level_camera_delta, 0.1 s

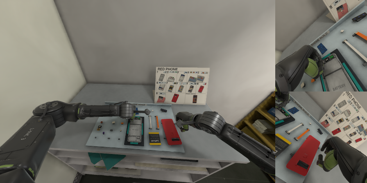R 242 487 300, -1 100 1, -7 -1 100, 5, tips 17 33 106, 18 61 108, 6 44 75, -10 40 66, -21 39 60. L -34 528 389, 0 100 0, -5 0 -100, 0, tips 18 -39 106, 19 -52 108, 6 -44 74, -10 -40 66, -22 -39 59. Base. Camera 558, 0 61 79, 100 0 0

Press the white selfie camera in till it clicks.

R500500500500500500501t500500500i500500500m500500500l500500500 L500501500500500500501t500496500i500501499m500501500r500500500l500500499 B500500500
